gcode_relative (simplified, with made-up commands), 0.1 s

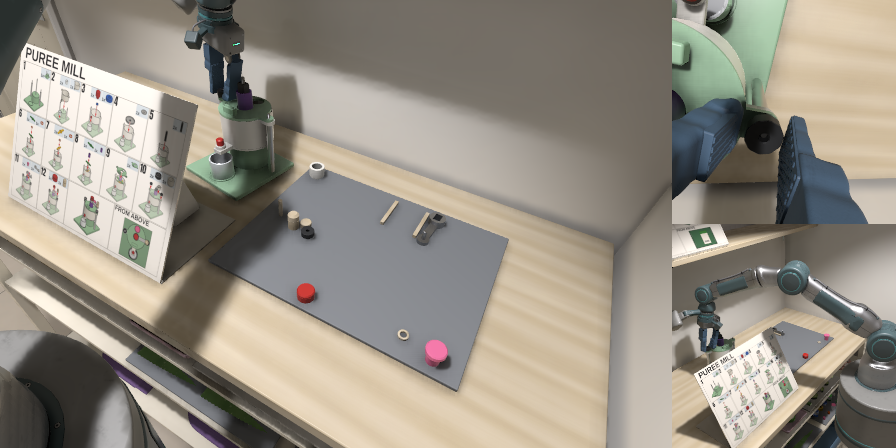R 692 332 161, 3 17 -99, 12 98 17, 30. Base. Camera 113 -322 546, 64 36 -68, 54 -84 6

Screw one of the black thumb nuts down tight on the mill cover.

G91 G1 X-2.0 Y-0.1 Z-0.3 A0.3 B0.3 C12.0 S30.2
